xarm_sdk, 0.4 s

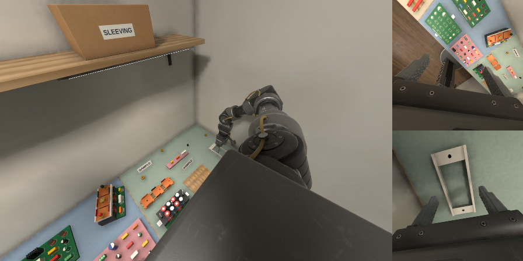R 325 -650 61, 0 0 -100, 6 100 0, 84. L 420 290 559, 0 0 -100, 50 -87 0, 110. Base. Head -52 44. Camera 100 -65 806, 44 -57 -69, -79 -61 0
right.set_servo_cartesian([324.5, -650.3, 60.9, -179.9, -0.1, 176.5])
right.set_gripper_position(647)
left.set_servo_cartesian([420.2, 289.9, 558.6, 180.0, 0.1, 29.9])
left.set_gripper_position(850)
base.move(0.0, 0.0, 0.0)
head.move(-52.1, 43.8)

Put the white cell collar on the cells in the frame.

right.set_servo_cartesian([324.5, -650.1, 57.8, -179.8, 0.0, 176.4])
left.set_servo_cartesian([420.6, 290.2, 558.4, 180.0, 0.1, 29.9])
base.move(0.1, 0.0, 0.0)
